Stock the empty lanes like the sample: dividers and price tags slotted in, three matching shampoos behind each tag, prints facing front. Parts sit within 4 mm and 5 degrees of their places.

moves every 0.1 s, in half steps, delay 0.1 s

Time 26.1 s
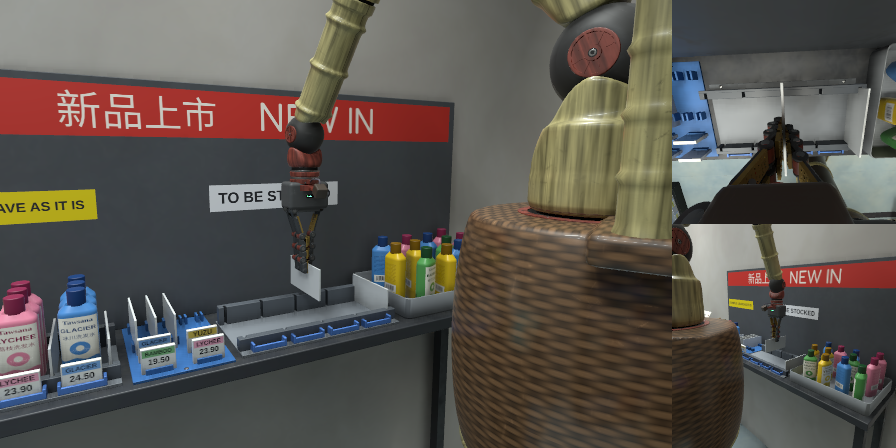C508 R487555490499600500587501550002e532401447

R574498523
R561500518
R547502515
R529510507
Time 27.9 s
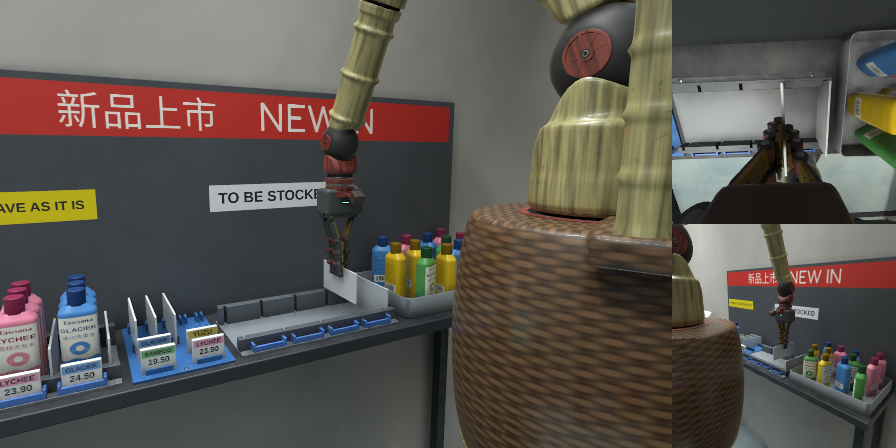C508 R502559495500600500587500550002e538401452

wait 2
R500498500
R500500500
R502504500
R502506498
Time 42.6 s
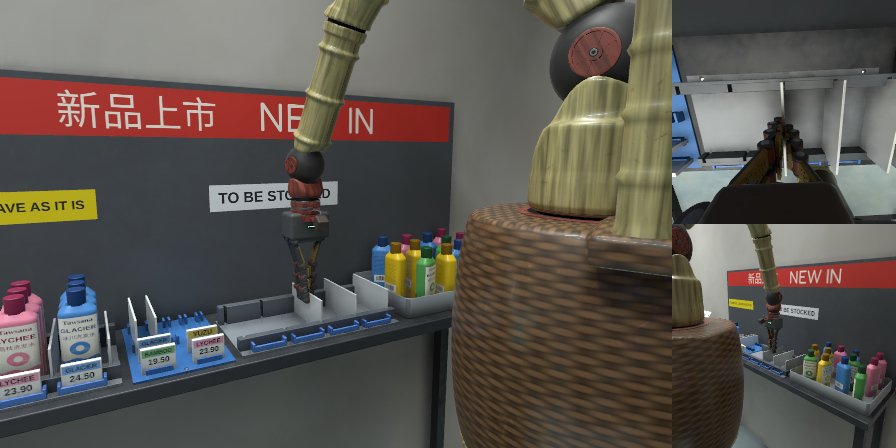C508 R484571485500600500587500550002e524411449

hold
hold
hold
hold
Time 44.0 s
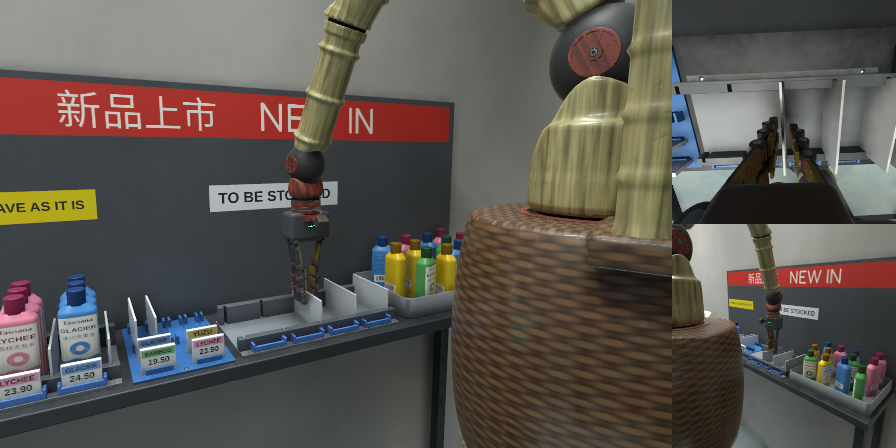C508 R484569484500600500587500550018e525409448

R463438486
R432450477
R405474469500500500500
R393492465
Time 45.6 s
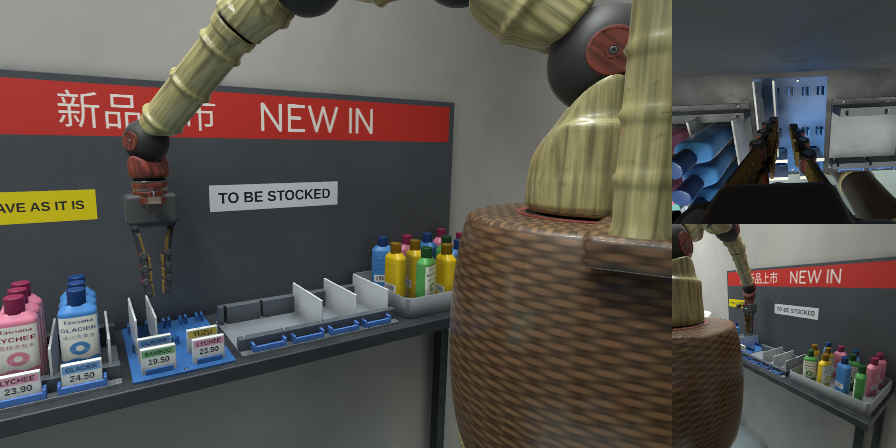C508 R409560460501600500587499550018e491432429

R498510500
R502500500
hold
hold
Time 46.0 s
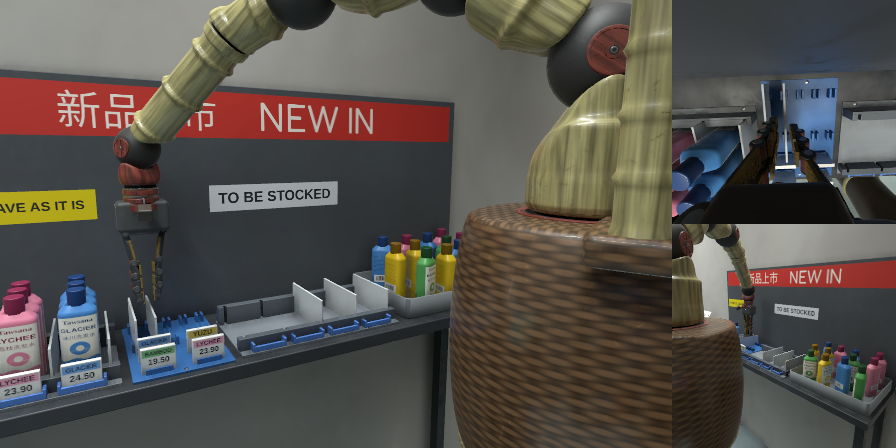C508 R408562459500600500587500550018e491434429

hold
hold
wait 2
R506496503
hold
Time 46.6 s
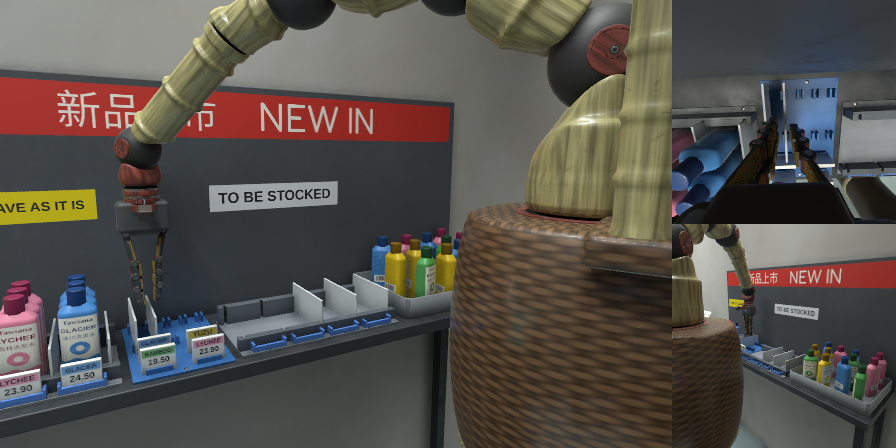C508 R408562459500600500587500550018e491434429

hold
hold
R506512501
R508530499
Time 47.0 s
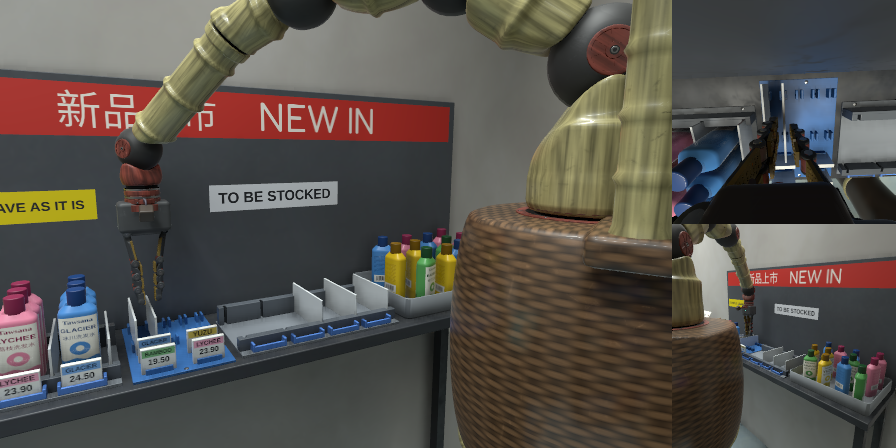C508 R408563460500600500587500550018e491434429

R508540499
R504532500
R502514500
R504502500
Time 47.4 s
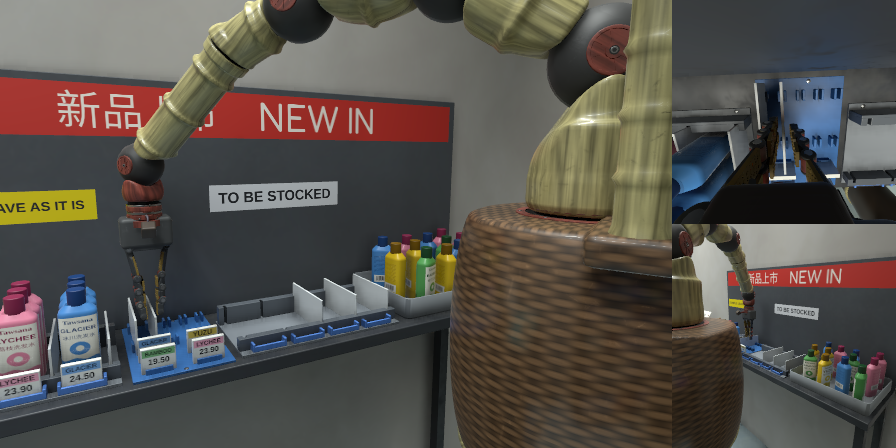C508 R409571460500600500587500550018e489439430

hold
hold
R502496500500500500482
R502496500
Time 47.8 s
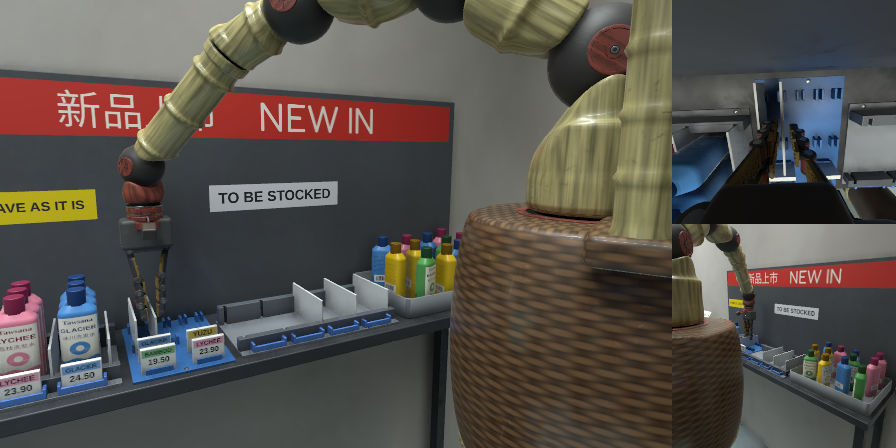C508 R409571460500600500587500550018e489439430

hold
hold
hold
hold
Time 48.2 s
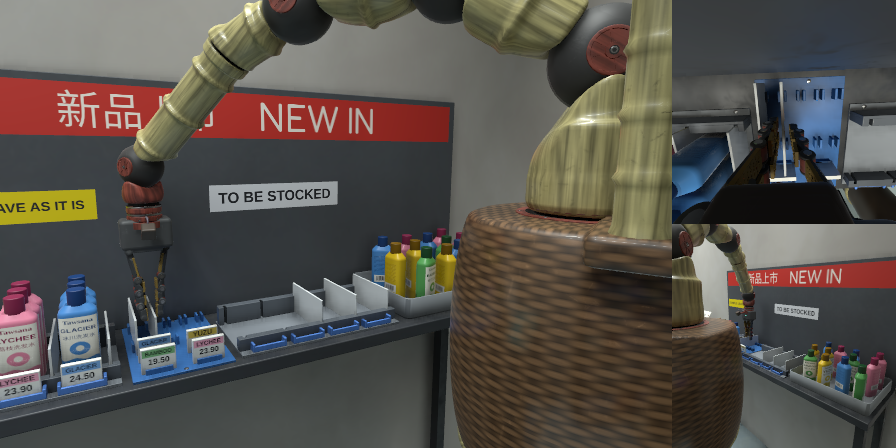C508 R409571460500600500587500550010e489439430

hold
hold
hold
hold
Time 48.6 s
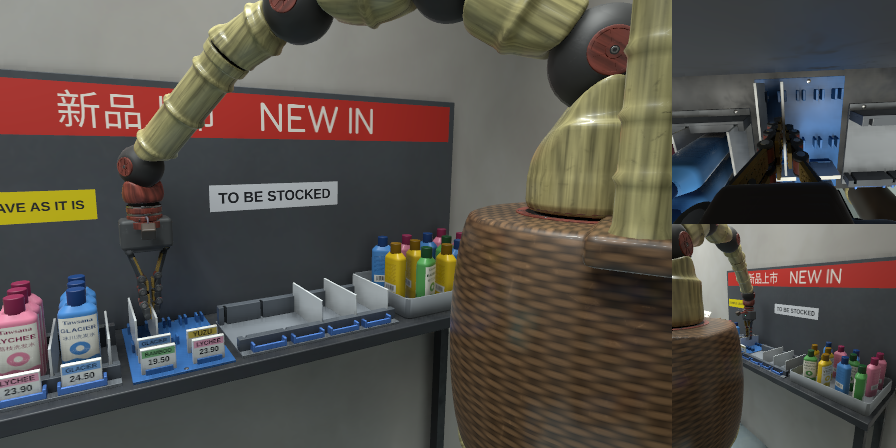C508 R409571460500600500587500550003e489439430

R504492500
R504474500
R506452501
R518430504
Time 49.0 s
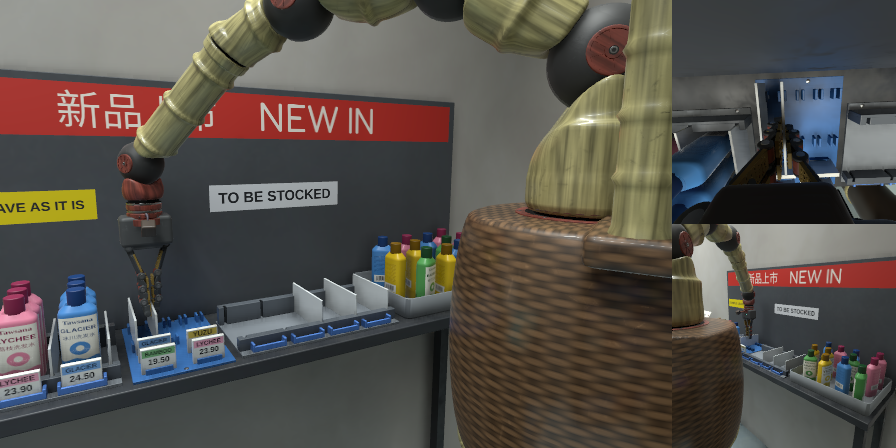C508 R409568460500600500587500550002e490438430

R535424507
R565442514
R590470521
R602490526
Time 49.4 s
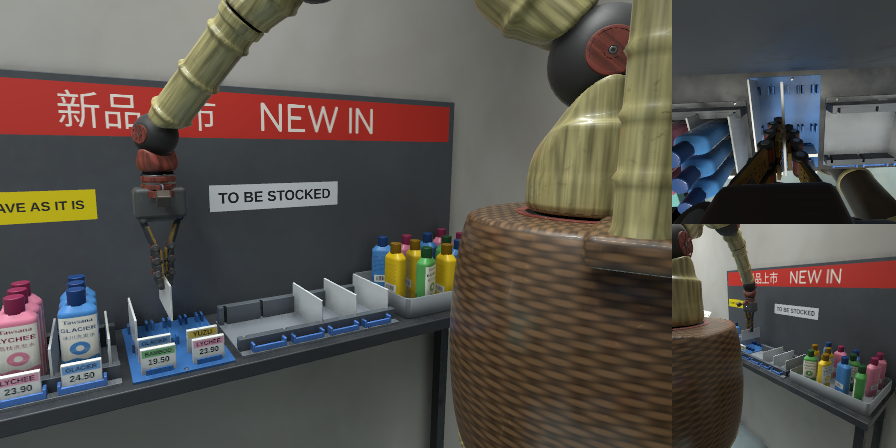C508 R421556462499600500586500550002e498421431

R604494526
R604496524
R604496524
R600496524
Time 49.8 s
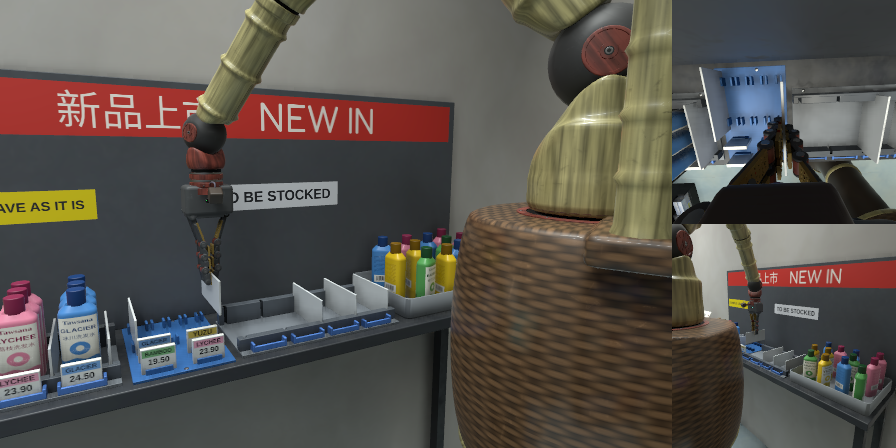C508 R442555468499600500587501550002e509411434

R594496523
R584496520
R575498517
R563500514
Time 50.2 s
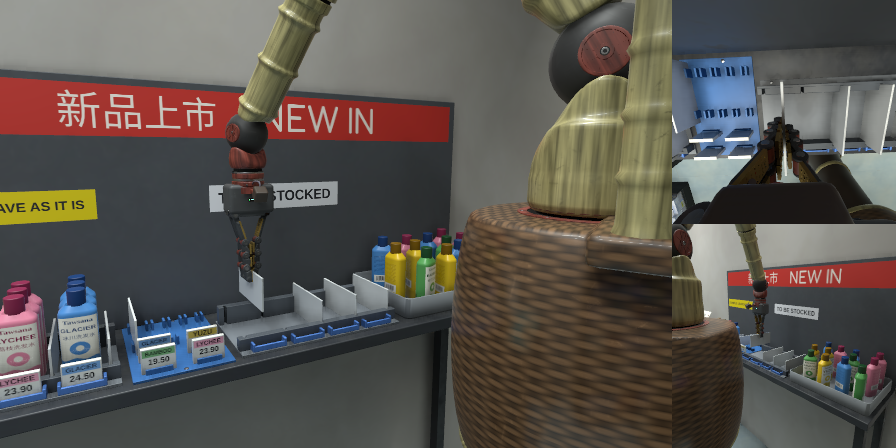C508 R460555472499600500587500550002e517405437

R549504511
R529510507
R514514503
R504512500
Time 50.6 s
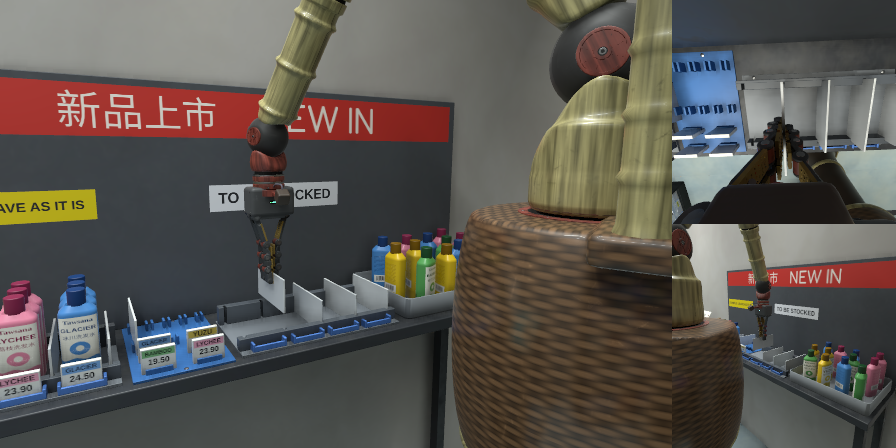C508 R466558474500600500587500550002e520405439

R502504500
R502498500
hold
hold
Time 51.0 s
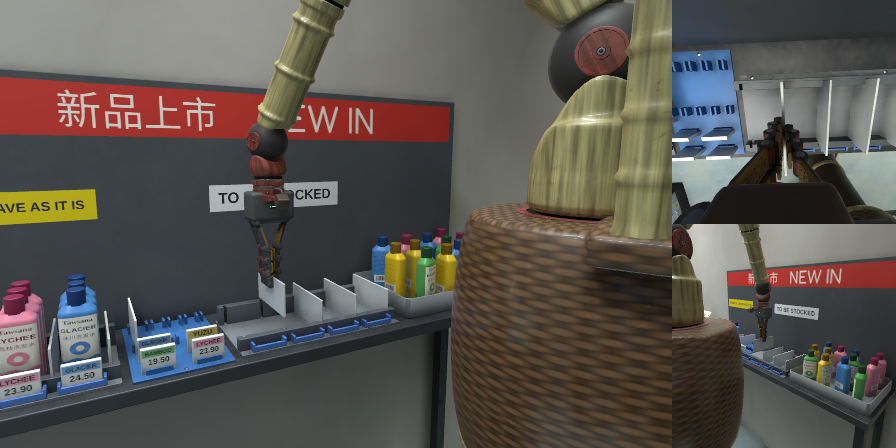C508 R466559474500600500587500550002e519406439

R504498500
R502500500
R502502500
R502506500
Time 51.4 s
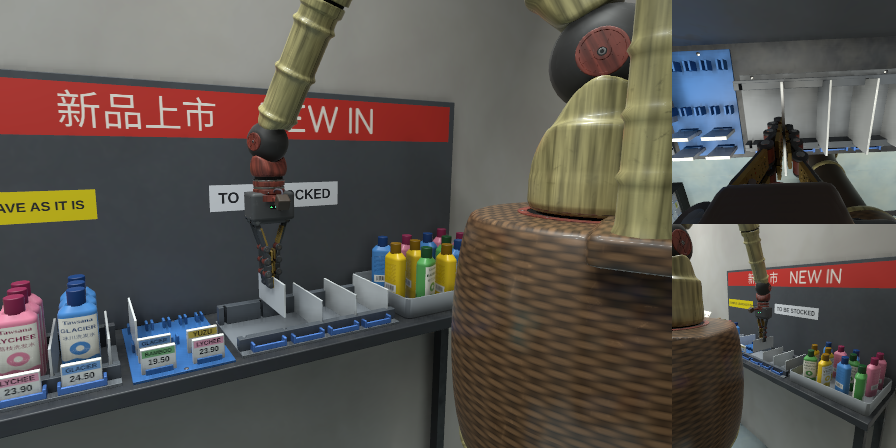C508 R466559474500600500587500550002e519406439

R504508500
R504508500
R504508500
R504508500
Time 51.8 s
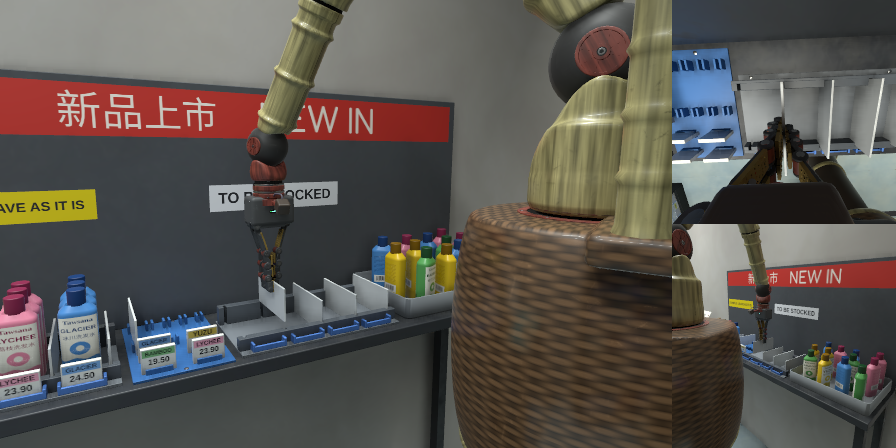C508 R466562474500600500587500550002e518408440

R502508500
R502506500
R502508500
R502508500
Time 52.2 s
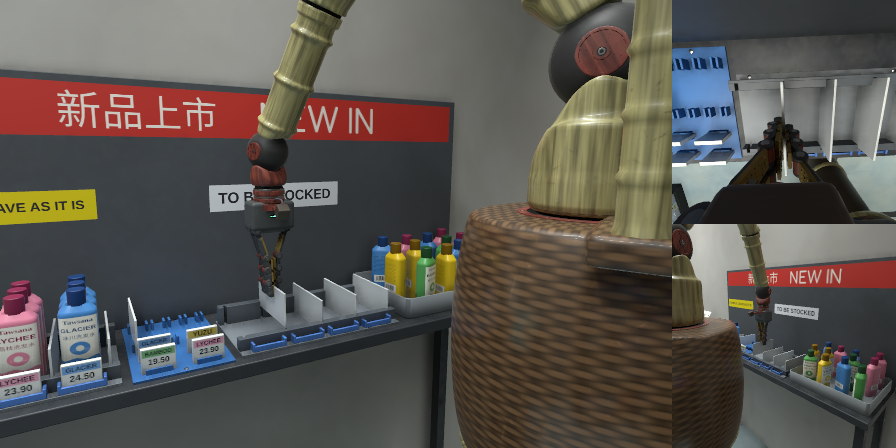C508 R466564474500600500587500550002e517409440

R502508500
R504508500
R504508500
R504508500
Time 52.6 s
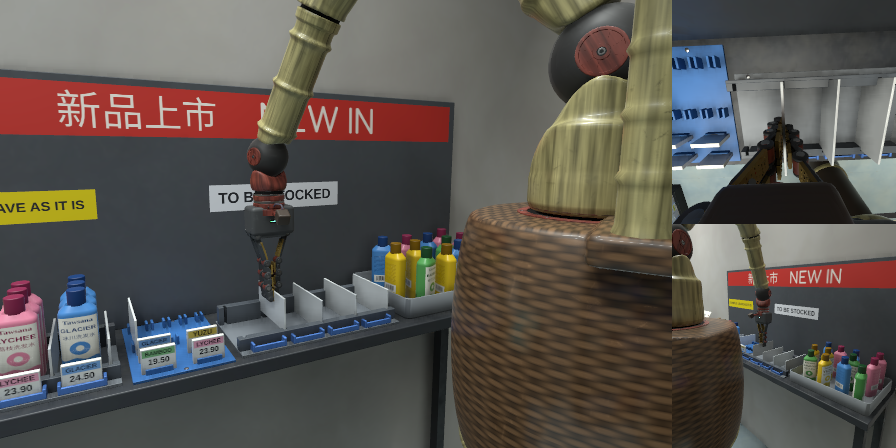C508 R466567474500600500587500550002e516411441

R502506500
R502508500
R502508500
R504508500
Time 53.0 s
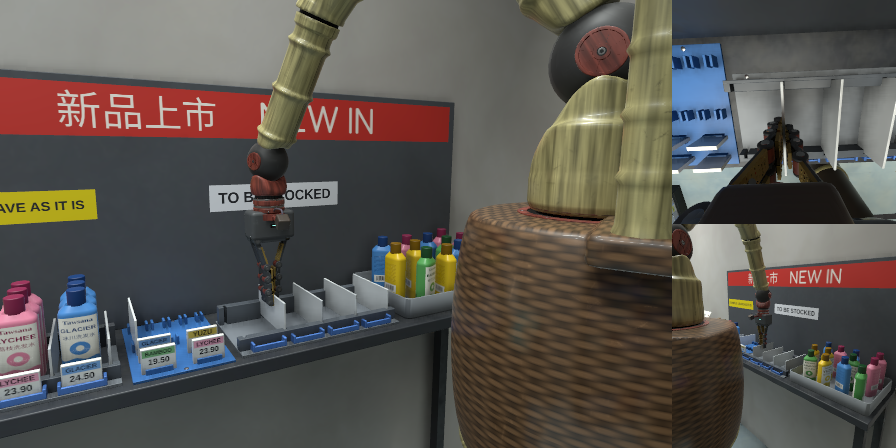C508 R466569474500600500587500550002e516412441

R504508500
R504508500
R502506500
R502496500
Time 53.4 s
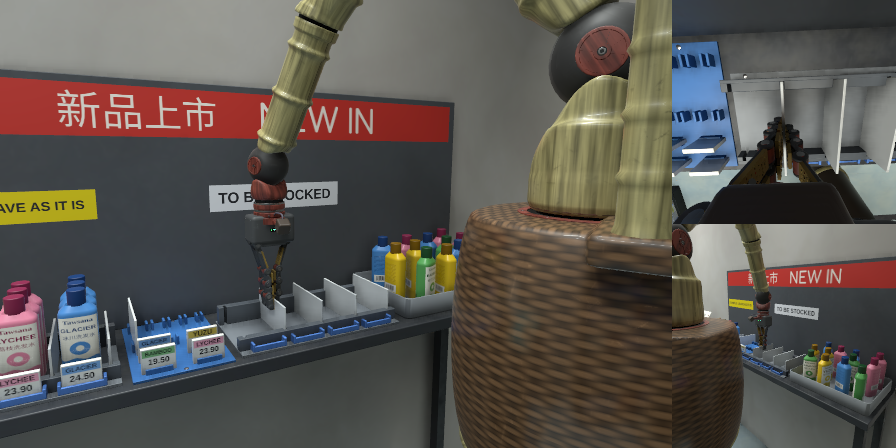C508 R466571474500600500587500550002e515414442

hold
hold
hold
hold
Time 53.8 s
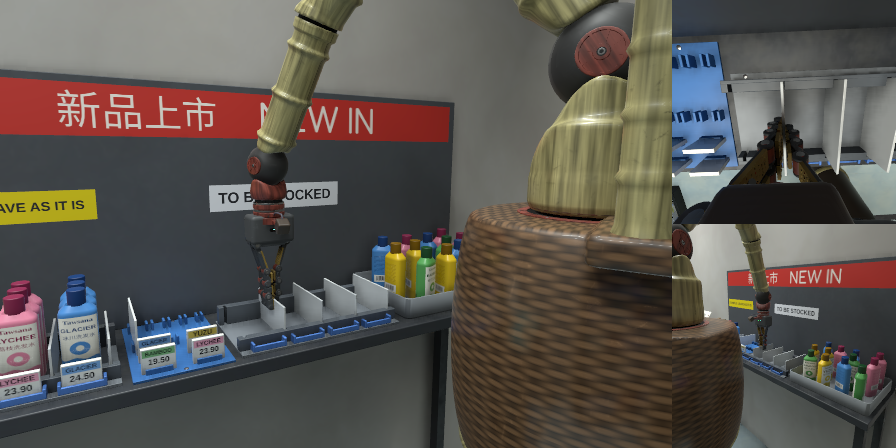C508 R466571474500600500587500550002e515414442

hold
R504496500500500500512
hold
hold
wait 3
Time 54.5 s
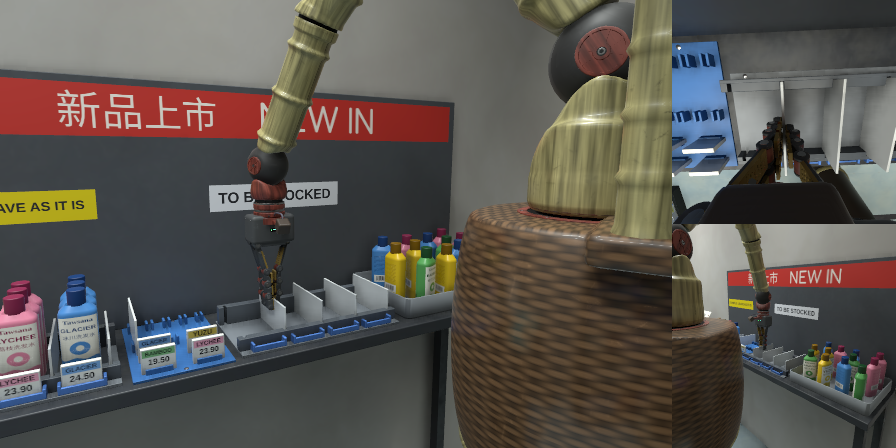C508 R466571474500600500587500550012e515414442

hold
hold
R502490500
R502470500
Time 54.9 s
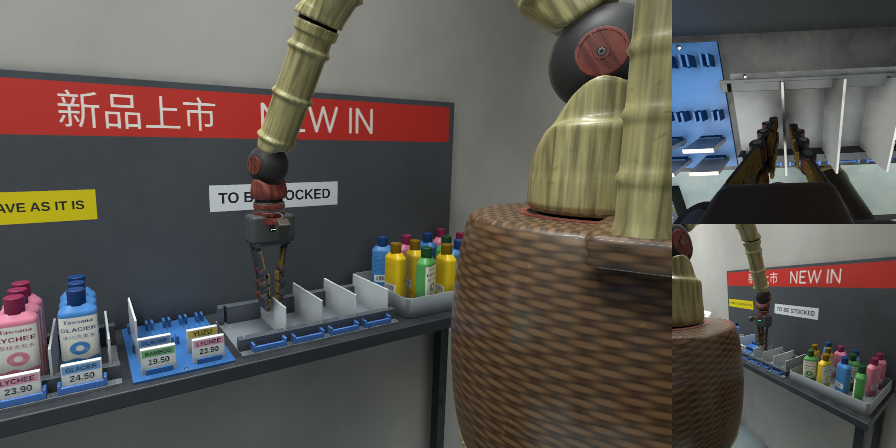C508 R466571474500600500587500550018e515414442

R494450497
R477438492
R453444485
R426466479
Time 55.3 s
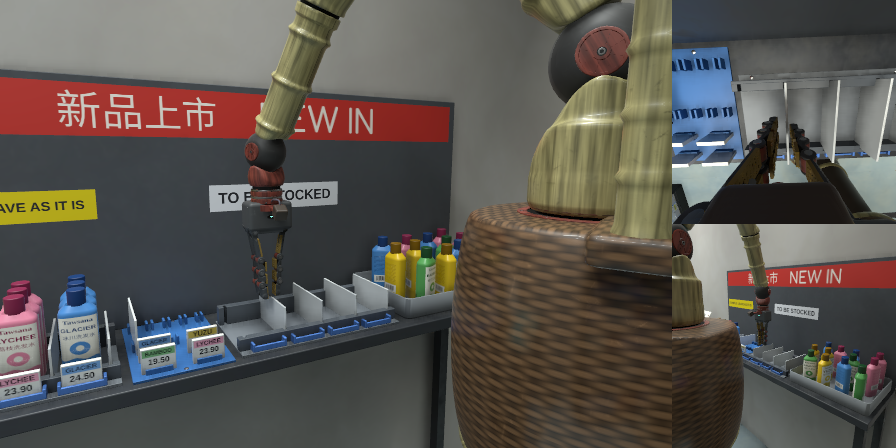C508 R463561473500600500587500550018e516407438

R408490475500500500500
R400498472
R402498472
R404496471
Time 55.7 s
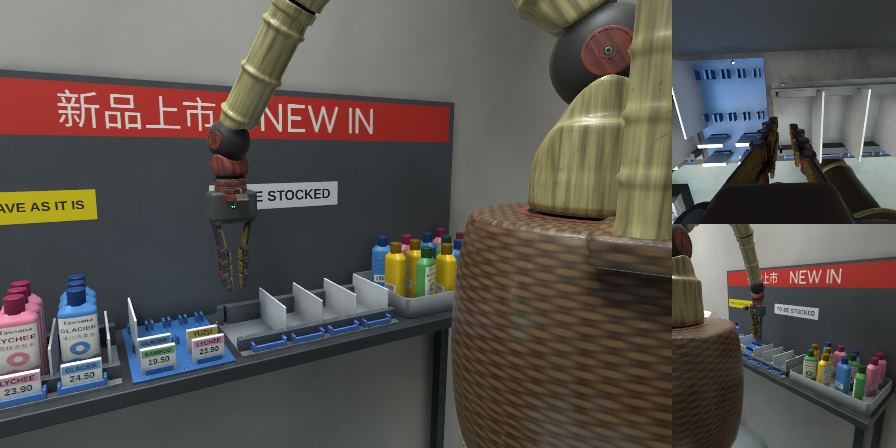C508 R443558467501600500587499550018e506414434

R406494471
R406494473
R406496473
R406498473
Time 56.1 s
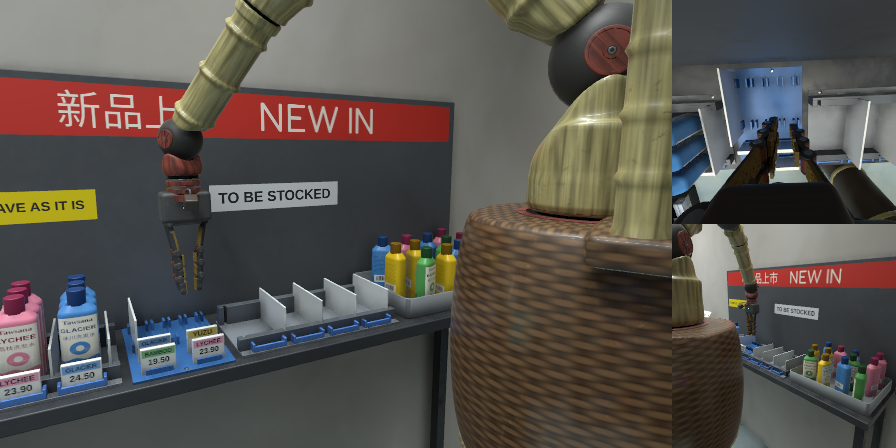C508 R425558462501600500587499550018e499421431

R410498475
R422502478
R443506482
R469514489
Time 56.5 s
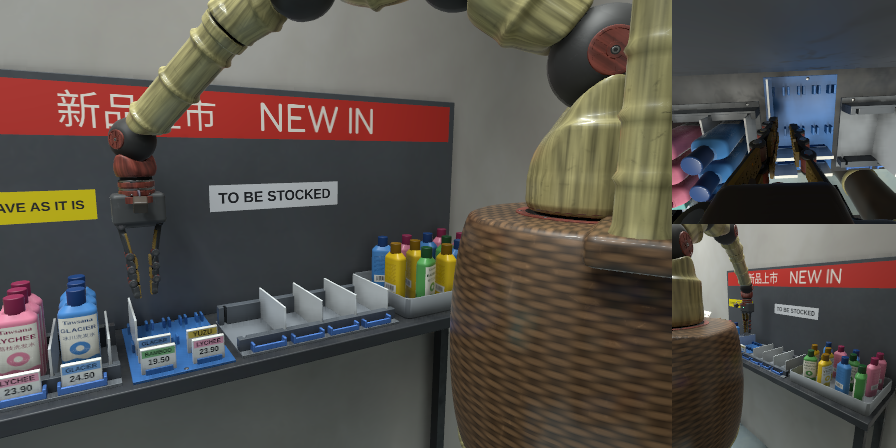C508 R405559457501600500586499550018e490433427

R490516497
R502510500
hold
hold
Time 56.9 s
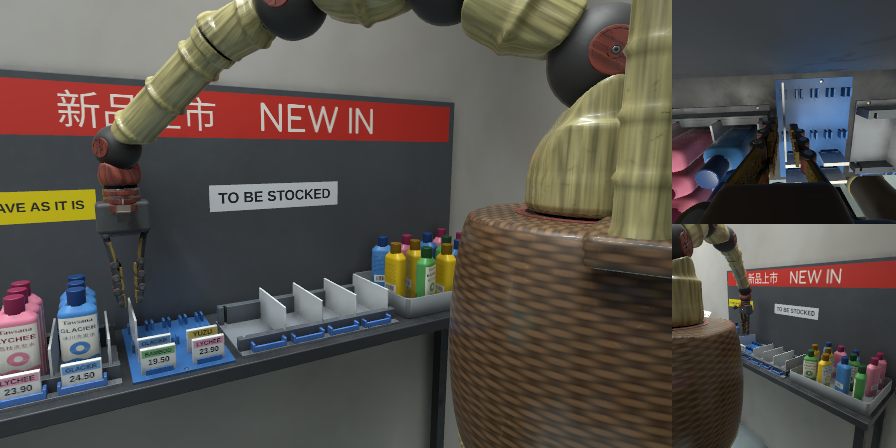C508 R401562455500600500586500550018e487438427

R502514500
R502532498
R504540498
R502530500
